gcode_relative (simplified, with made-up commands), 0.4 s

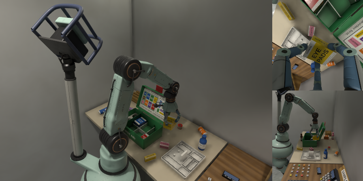R 337 -186 199, -3 -7 -100, 99 -14 -2, 63, tips 0 -39 146, 35 20 146, -34 19 147. Base. Camera -546 -413 962, 76 40 -51, 46 -89 -1

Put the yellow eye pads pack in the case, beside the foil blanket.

G91 G1 X6.8 Y94.5 Z-17.2 A-12.3 B2.0 C-9.2 S48.3
